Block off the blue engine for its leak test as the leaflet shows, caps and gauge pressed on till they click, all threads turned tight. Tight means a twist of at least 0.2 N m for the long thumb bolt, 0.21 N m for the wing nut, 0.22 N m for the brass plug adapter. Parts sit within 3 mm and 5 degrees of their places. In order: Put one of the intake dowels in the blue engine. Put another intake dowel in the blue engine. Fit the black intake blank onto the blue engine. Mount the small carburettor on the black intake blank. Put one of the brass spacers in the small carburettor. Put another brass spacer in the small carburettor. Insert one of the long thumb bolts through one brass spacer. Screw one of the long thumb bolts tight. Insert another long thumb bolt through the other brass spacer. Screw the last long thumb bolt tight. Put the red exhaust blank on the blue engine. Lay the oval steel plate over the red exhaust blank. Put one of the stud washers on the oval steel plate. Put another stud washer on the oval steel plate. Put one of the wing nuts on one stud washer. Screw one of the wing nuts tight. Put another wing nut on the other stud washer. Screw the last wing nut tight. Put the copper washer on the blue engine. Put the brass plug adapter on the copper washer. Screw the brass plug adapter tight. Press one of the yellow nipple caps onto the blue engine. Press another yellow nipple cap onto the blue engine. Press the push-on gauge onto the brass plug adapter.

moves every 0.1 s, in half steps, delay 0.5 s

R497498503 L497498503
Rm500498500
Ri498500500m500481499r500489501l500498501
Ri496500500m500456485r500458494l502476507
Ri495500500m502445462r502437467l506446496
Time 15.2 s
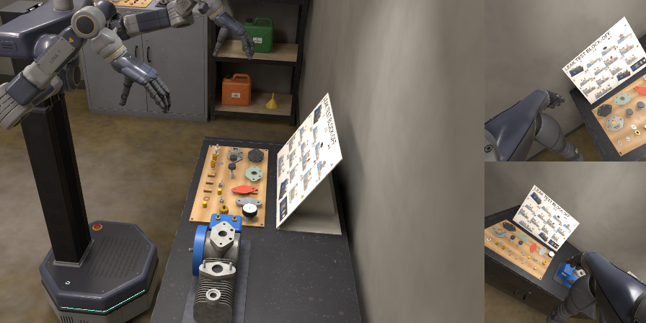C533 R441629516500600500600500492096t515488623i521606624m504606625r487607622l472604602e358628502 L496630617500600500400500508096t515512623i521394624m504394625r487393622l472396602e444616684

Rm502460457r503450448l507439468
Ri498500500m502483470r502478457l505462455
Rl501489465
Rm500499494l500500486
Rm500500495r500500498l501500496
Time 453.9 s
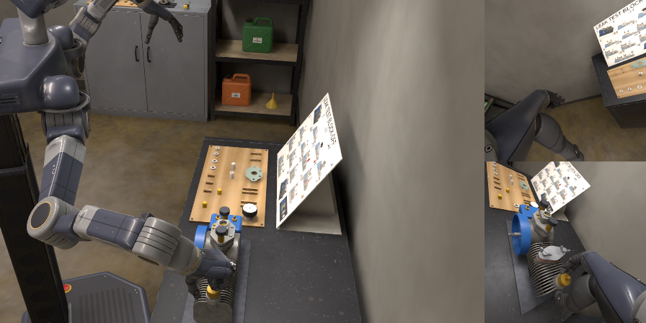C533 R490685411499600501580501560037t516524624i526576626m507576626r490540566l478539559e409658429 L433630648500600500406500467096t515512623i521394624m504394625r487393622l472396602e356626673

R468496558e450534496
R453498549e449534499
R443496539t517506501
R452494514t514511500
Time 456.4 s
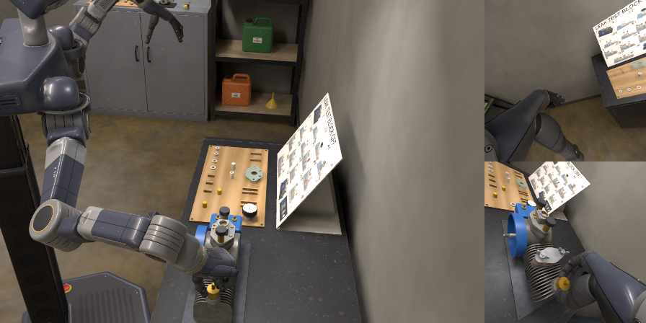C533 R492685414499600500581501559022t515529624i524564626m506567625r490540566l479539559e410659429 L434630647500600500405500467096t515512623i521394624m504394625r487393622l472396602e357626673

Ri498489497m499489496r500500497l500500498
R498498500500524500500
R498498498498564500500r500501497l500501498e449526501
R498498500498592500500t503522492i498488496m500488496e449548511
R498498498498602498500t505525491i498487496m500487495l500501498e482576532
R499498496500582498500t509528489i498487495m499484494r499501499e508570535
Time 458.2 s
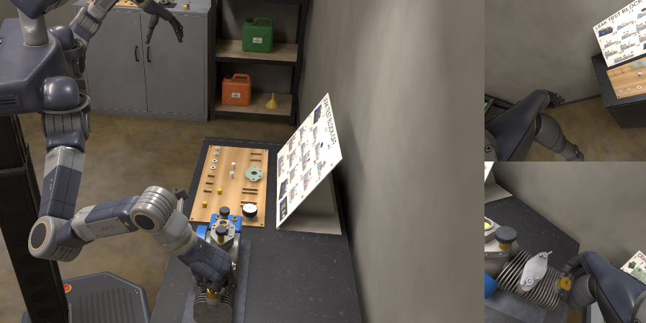C533 R492686415499600501599501487017t514532623i524560624m506568625r490543556l478541551e403675435 L434630647500600500405500467096t515512623i521394624m504394625r487393622l472396602e357626673

Rt492503498i499492497m500488495r500500501l500500501
Rt492488504i500503500m501498498r500499504l501498503
Rt490473507i501514502m501507500r500498508l501498504
Rt489469507i501516502m501510500r500499505l501498507
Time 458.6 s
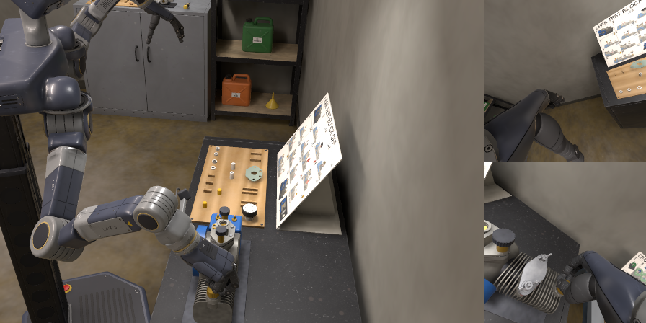C533 R493686415500600501599500487000t527550617i522557623m506562624r490543556l478541551e404675435 L434630647500600500406500467096t515512623i521394624m504394625r487393622l472396602e356626673

Rt487466506i501511501m500510501
Rt489480501r500500502
Rt497496500m500501500
Rt500504500m500499500r500500502l500500501
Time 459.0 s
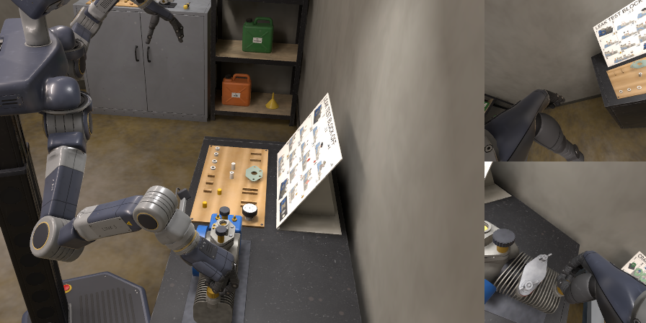C533 R493686415500600500599500486000t527550617i523558624m506563625r490542557l478541552e404675435 L434630647500600500406500467096t515512623i521394624m504394625r487393622l472396602e356626673

Rt502507501i500499500r500500502
Rm500499500
Rr500499501
hold
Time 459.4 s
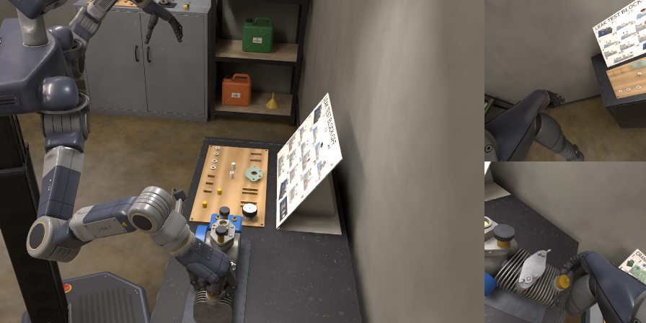C533 R491686414499600500599501486043t514516624i524573626m506574625r490541563l479539559e403675435 L433629647500600500405500467096t515512623i521394624m504394625r487393622l472396602e357626673

Rt500502500i500498500m500499500
R498480498t500506500i500495500m500495500e510494498
R497456497e524488497
R497446507t500502500i500499500m500499500e525482495
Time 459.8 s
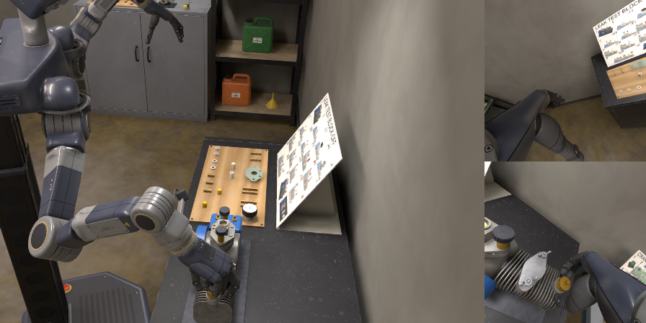C533 R492686414499600500599501486037t515520624i524572626m506573625r490541565l479539560e403675435 L434630647500600500405500467096t515512623i521394624m504394625r487393622l472396602e357626673

R494448522500496500500t501510498i499494499m500496499r500500499l500500499
R492450549498490500500t500501500i500499500m500498500r500500501l501500500
R488456578500490500500t500499500
R486464597500490500500r500500501
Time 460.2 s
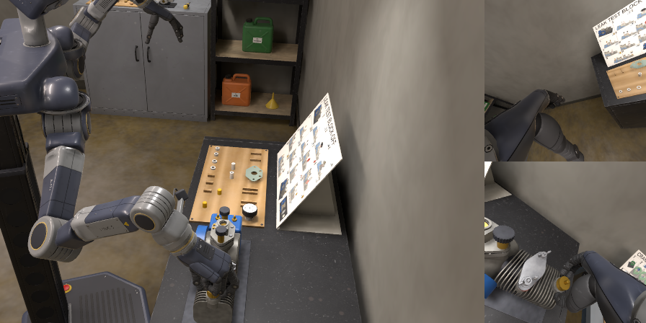C533 R492684414499600500599501486033t515523625i524570626m506571625r490540566l479539560e404674435 L434630647500600500405500467096t515512623i521394624m504394625r487393622l472396602e357626673

R485472601500490502500e513500503
R485480603500492502500e508496500
R485486603502492500500e508496500
R485492603502490500500e515500503
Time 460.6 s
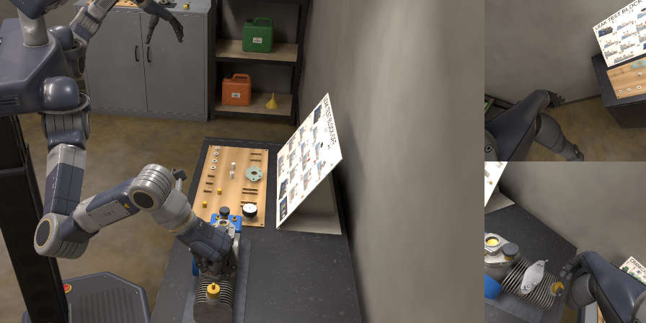C533 R491673419499600500599501490020t515531624i523565625m506566625r490540565l479539559e408671433 L434630647500600500405500467096t515512623i521394624m504394625r487393622l472396602e357626673

R485496603502490502500e524502507
R485502603500490502500e531504512
R485506603500490500500e529500510
R485510603502490500500e523490501
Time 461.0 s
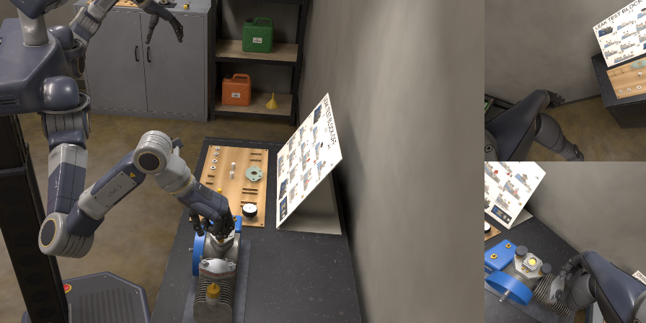C533 R489667441499600499600501496025t515527624i524566626m506567625r490540566l479539560e410671434 L434630647500600500405500467096t515512623i521394624m504394625r487393622l472396602e357626673

R485514601502490500500e522476495
R485520599502490500500e529482504
R484526598502492500500
R486534597500492500500
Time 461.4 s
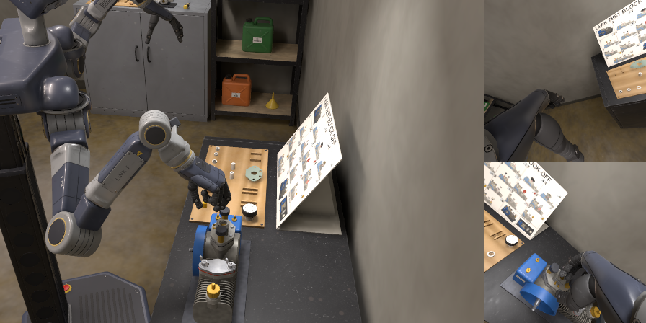C533 R486666463499600500600501504025t515527624i524566626m506567625r490540566l479539560e414671435 L434629647500600500405500467096t515512623i521394624m504394625r487393622l472396602e357626673

R488540595500490500500
R487548591502490500500e535520531
R488556585502490500500e528524533
R487568574500490500500e515534532
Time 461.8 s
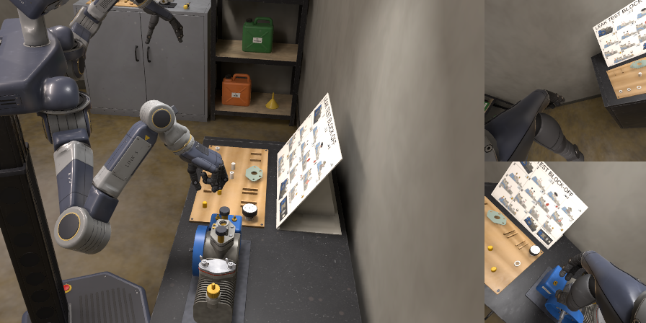C533 R483670486499600500599501511025t515527624i524566626m506567625r490540566l479539560e420668436 L434630647500600500405500467096t515512623i521394624m504394625r487393622l472396602e357626673

R487578564500490500500e500542529
R490588549502492500500e478548523
R493594534502492500500e456560522
R494578518500494500500e453550518
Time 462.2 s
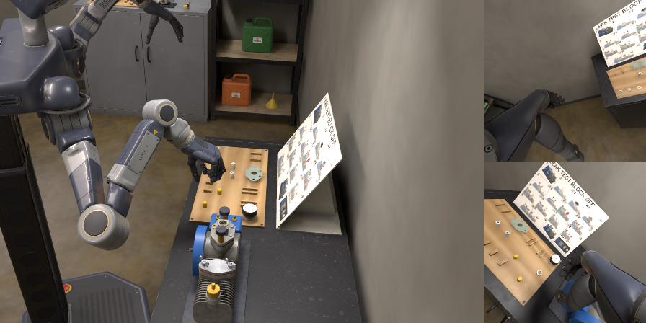C533 R481679506499600500598501517025t515527624i524566626m506567625r490540566l479539560e429671442 L434630647500600500405500467096t515512623i521394624m504394625r487393622l472396602e357626673

R495552507e465530510
R498526500e482514502
R500510498e494506499
hold
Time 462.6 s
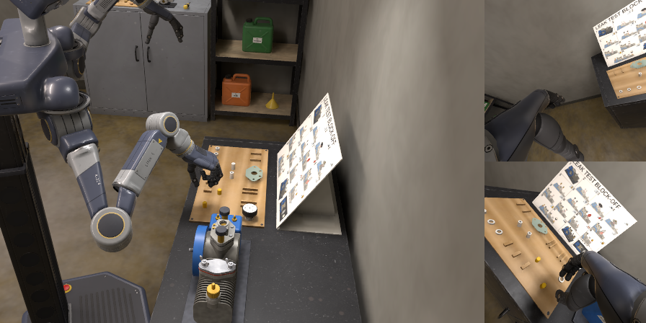C533 R479696521499600500597501524025t515527624i524566626m506567625r490540566l479539560e429680448 L434630647500600500405500467096t515512623i521394624m504394625r487393622l472396602e357626673

hold
hold
hold
hold
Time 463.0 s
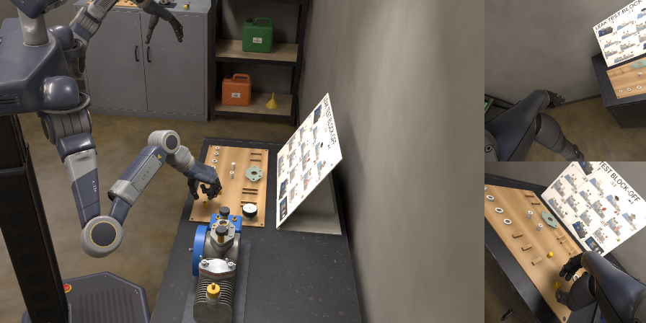C533 R478708524498600500596502527025t515527624i524566626m506567625r490540566l479539560e422687451 L434630647500600500406500467096t515512623i521394624m504394625r487393622l472396602e356626673

hold
R500500498
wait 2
R500514498
R502528498
R500526498
R500516498502498498500
hold
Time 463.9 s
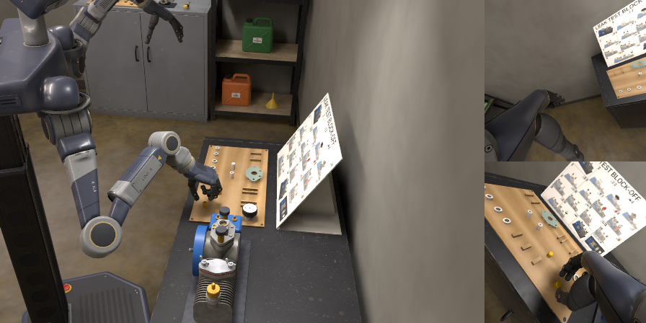C533 R478709523498600500596502527025t515527624i524566626m506567625r490540566l479539560e422687451 L434630647500600500405500467096t515512623i521394624m504394625r487393622l472396602e357626673

R498502498500500500500
hold
hold
Rt500505500i500495500m500496500
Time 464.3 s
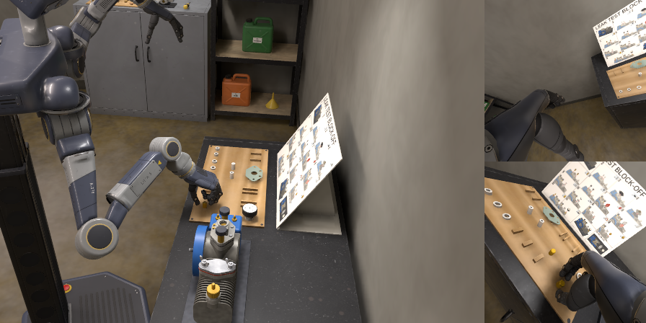C533 R479713523499600500596501527025t515527624i524566626m506567625r490540566l479539560e419689451 L434630647500600500405500467096t515512623i521394624m504394625r487393622l472396602e357626673

Rm500495500
Rt500505500i500494500m500495500
Rt500505500i500494500m500495500
Rt500504500i500494500m500495500
Rt500504500i500494500m500495500
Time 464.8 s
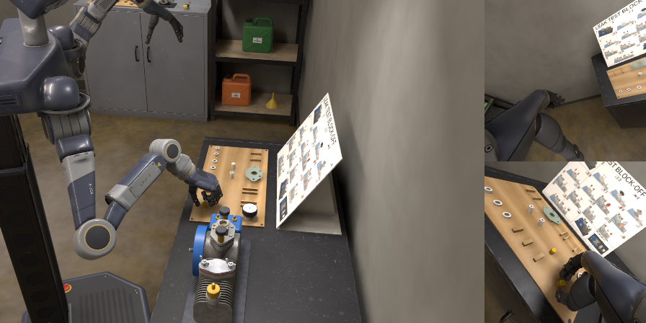C533 R479714523499600500596501527025t515527624i524566626m506567625r490540566l479539560e418689451 L434630647500600500405500467096t515512623i521394624m504394625r487393622l472396602e357626673

Rt500501500i500493500m500495500
Rt500503499i499498499m500499499r500500499
Rt501509497i499497498m500498498r500500498l500501498
Rt501514495i499497497m500497497r500500497l500500497
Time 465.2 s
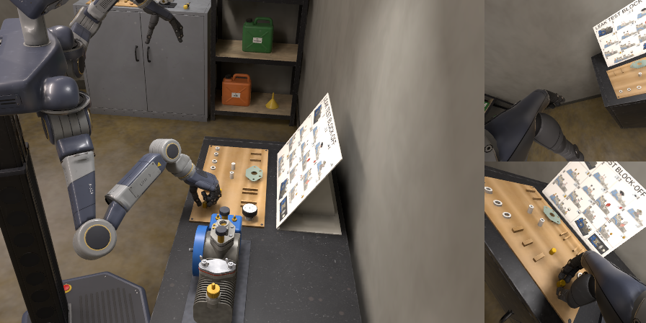C533 R479714523499600500596501527013t515533624i524560626m506561625r490540566l479539560e418689451 L434630647500600500405500467096t515512623i521394624m504394625r487393622l472396602e357626673

Rt501512496i499495498m500495498r500500497
Ri498494498r500500497l501500497
Rm499494498r500500497
Rr500500497l501501498
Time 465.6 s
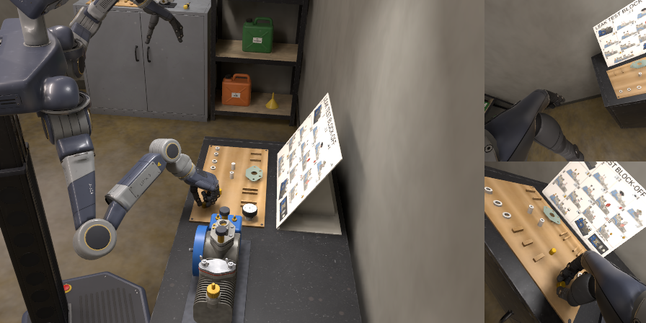C533 R479714523499600500596501527008t515533625i524554626m506557626r490540566l479539560e418689451 L434630647500600500405500467096t515512623i521394624m504394625r487393622l472396602e357626673

Rt501510497r500500497l500500498
R498496498
R498488498r500501497l500500498
R500480498
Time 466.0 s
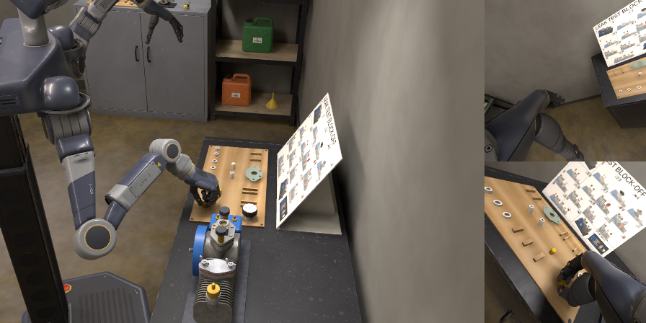C533 R479714523499600500596501527006t515536624i524556626m507558625r490540563l479539556e418689451 L434630647500600500405500467096t515512623i521394624m504394625r487393622l472396602e357626673

R504470489
R511460475r499501499l500501499
R521450457e509470476
R530442440e505462466
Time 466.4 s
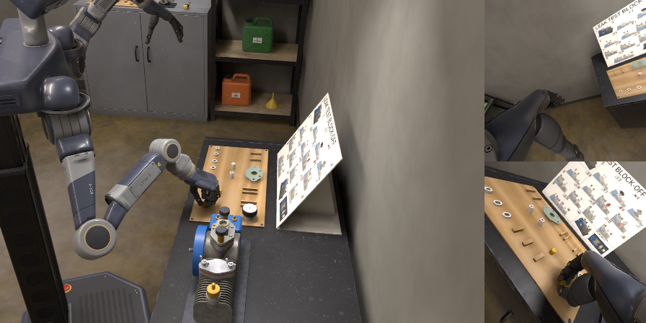C533 R479714523499600500596501527005t515536624i524556626m506557625r490540559l479539554e418689451 L434630647500600500405500467096t515512623i521394624m504394625r487393622l472396602e357626673

R534442429r500501499l500501499e499464467
R534446429e498468470
R534448429502500498500e494466471
R536448429
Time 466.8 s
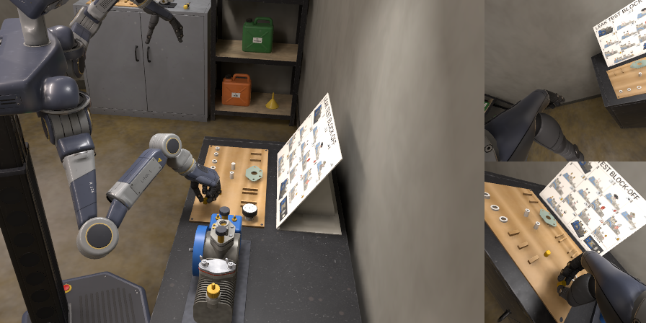C533 R480708521499600500596501527005t515536624i523555626m506557625r490541557l479540552e420687450 L434630647500600500405500467096t515512623i521394624m504394625r487393622l472396602e357626673

R537452425
R537456425
R537458425
R535464427e501470484
